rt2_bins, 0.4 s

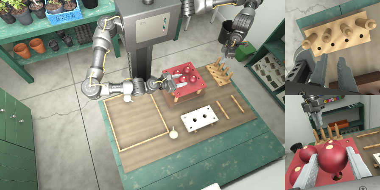R 469 59 226, -1 97 -23, 100 1 -1, 50. L 391 421 169, -1 0 -100, 87 -50 -1, 19. Base. Camera 910 -359 1068, -45 17 -88, 36 93 0

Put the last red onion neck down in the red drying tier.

0 125 134 125 136 127 128 152 128 128 128 128 128 128 210 128 128 128
